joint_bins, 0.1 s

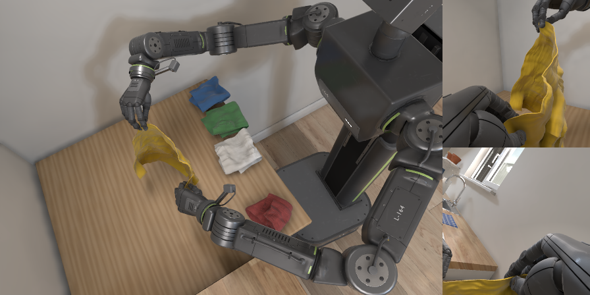R joints 68 36 -37 80 95 -61 -20, 638 -126 1166, 20 52 -83, 56 64 53, 0, tips 11 43 100, 18 46 105, 2 46 105, -10 40 102, -24 41 92. L joints 76 39 -82 87 116 -29 4, 590 19 1024, -16 -68 -72, -84 47 -25, 0, tips 14 -40 101, 18 -48 105, 3 -47 104, -10 -44 103, -24 -46 92. Torso joints 733. Base. Camera 567 368 1802, -11 -48 -87, -92 38 -9

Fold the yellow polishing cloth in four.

129 128 126 127 122 132 133 2 128 128 128 128 128 128 128 128 128 128 128 128 128 128 128 133 125 127 123 124 123 124 0 128 128 128 128 129 128 128 129 128 128 128 128 128 128 128 128 128 128 128
